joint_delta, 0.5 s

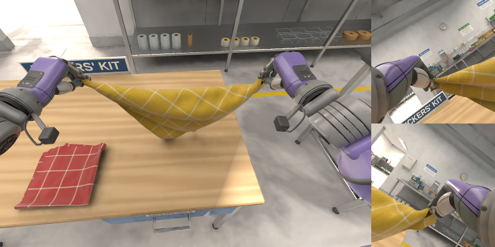R joints 13 50 -4 136 2 -45 48, 490 -247 1094, 71 5 -70, 70 5 71, 0, tips 13 41 123, 21 46 124, 3 49 126, -13 47 122. L joints 17 53 -6 131 18 -35 37, 502 220 1100, 68 -19 -70, -68 19 -71, 0, tips 14 -45 125, 22 -52 126, 4 -47 125, -13 -47 122. Torso joints 497. Base. Head -5 52. Camera 123 -7 1383, 61 -5 -79, -9 -100 0

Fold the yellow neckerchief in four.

R328430553520396595502501t508536479i497479488m502485491r500500500 L330449563529423576489501t506458476i496527485m501512493r500500500 B500500500 E499500
